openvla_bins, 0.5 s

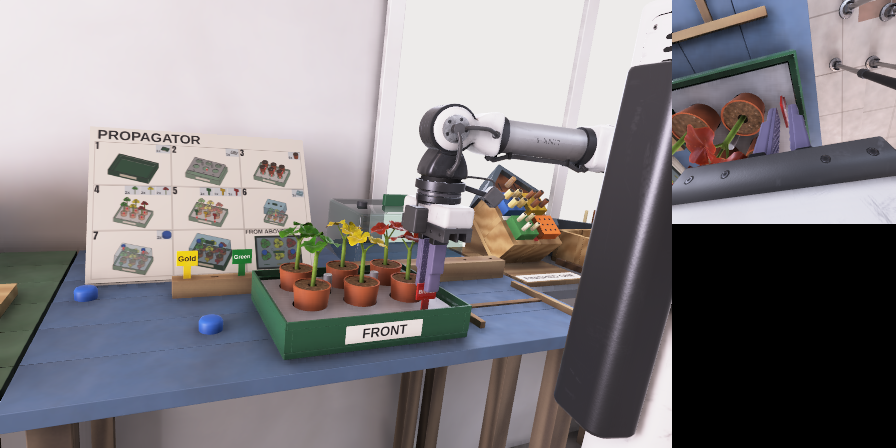R 137 85 669, -8 98 20, 37 22 -90, 13. Base. Camera 301, 8 -97 -21

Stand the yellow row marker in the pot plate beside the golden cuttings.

131 61 115 128 128 128 30 128 128 128
